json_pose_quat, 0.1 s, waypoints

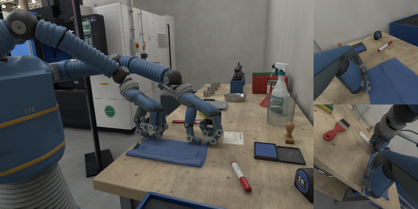R 778 80 6, 2 -28 -96, 100 -4 4, 0, tips 30 55 176, 33 93 178, 10 70 120, -18 64 107. L 1012 79 2, 5 -31 -95, -100 3 -7, 0, tips 30 -56 175, 33 -91 179, 11 -70 120, -18 -64 107. Camera 1175 -692 368, -40 88 -24, 91 40 -7
{"right": {"position": [0.778, 0.080, 0.006], "rotation": [0.109, 0.715, 0.685, -0.087], "gripper": 0.000, "thumb": [0.030, 0.055, 0.176], "index": [0.033, 0.093, 0.178], "middle": [0.010, 0.070, 0.120], "ring": [-0.018, 0.064, 0.107]}, "left": {"position": [1.012, 0.079, 0.002], "rotation": [0.088, 0.685, -0.711, 0.131], "gripper": 0.000, "thumb": [0.030, -0.056, 0.175], "index": [0.033, -0.091, 0.179], "middle": [0.011, -0.070, 0.120], "ring": [-0.018, -0.064, 0.107]}}

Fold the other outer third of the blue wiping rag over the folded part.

{"right": {"position": [0.782, 0.080, 0.002], "rotation": [0.108, 0.714, 0.686, -0.089], "thumb": [0.030, 0.060, 0.176], "index": [0.034, 0.088, 0.179]}, "left": {"position": [1.007, 0.080, -0.001], "rotation": [0.089, 0.685, -0.711, 0.131], "thumb": [0.029, -0.059, 0.176], "index": [0.033, -0.085, 0.179], "middle": [0.010, -0.070, 0.120]}}
